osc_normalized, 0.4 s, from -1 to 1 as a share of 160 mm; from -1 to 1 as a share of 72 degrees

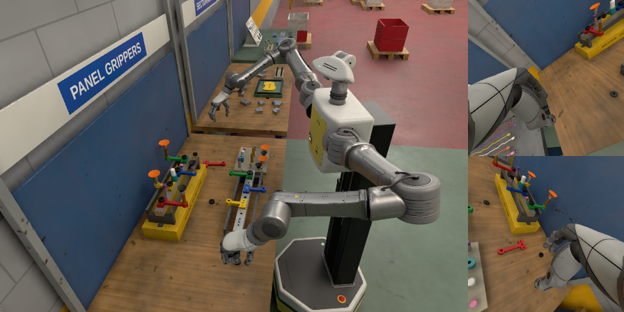R 546 -501 258, -1 0 -100, 90 45 -1, 72, tips 11 6 134, 26 95 136, 6 94 135, -11 43 72. L 503 551 333, 0 0 -100, -98 20 0, 26, tips 14 -21 134, 16 -80 136, 7 -47 80, -11 -44 71. Base. Camera 499 1126 1134, -1 -81 -58, -100 5 -5

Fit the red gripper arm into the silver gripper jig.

[0.239, 0.251, -0.407, -0.006, -0.002, 0.310, -0.17, -0.001, 0.067, 0.001, 0.000, -0.034, 0.000, 0.000, -0.038, -0.001, 0.002, 0.001, -0.010, 0.000, 0.000, 0.000, 0.000, 0.000, 0.000, 0.49, 0.000, 0.000, 0.000, 0.000, 0.000, 0.000, 0.000, 0.000, 0.000, 0.000, 0.000, 0.000, 0.000, 0.000, 0.000]
